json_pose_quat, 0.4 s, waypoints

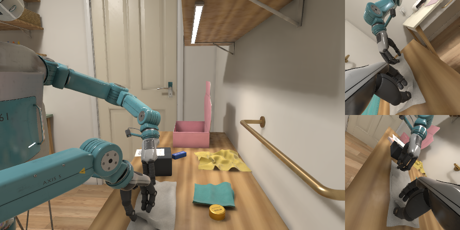R 514 -62 25, 6 -1 -100, 49 87 2, 29, tips 15 29 124, 21 73 125, 4 73 125. L 515 105 28, 7 -1 -100, -18 98 -2, 17, tips 15 -31 124, 21 -62 125, 4 -63 125. Base. Camera 637 -543 378, -7 98 -19, 100 7 0
{"right": {"position": [0.514, -0.062, 0.025], "rotation": [0.029, 0.256, 0.966, 0.003], "gripper": 0.029, "thumb": [0.015, 0.029, 0.124], "index": [0.021, 0.073, 0.125], "middle": [0.004, 0.073, 0.125]}, "left": {"position": [0.515, 0.105, 0.028], "rotation": [0.037, -0.089, 0.995, -0.008], "gripper": 0.017, "thumb": [0.015, -0.031, 0.124], "index": [0.021, -0.062, 0.125], "middle": [0.004, -0.063, 0.125]}, "base": [0.000, 0.000, 0.000]}

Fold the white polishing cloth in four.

{"right": {"position": [0.515, -0.062, 0.053], "rotation": [0.017, 0.271, 0.962, 0.008], "gripper": 0.044, "thumb": [0.015, 0.017, 0.124], "index": [0.021, 0.077, 0.125], "middle": [0.004, 0.077, 0.125]}, "left": {"position": [0.515, 0.102, 0.055], "rotation": [0.025, -0.184, 0.983, -0.010]}}
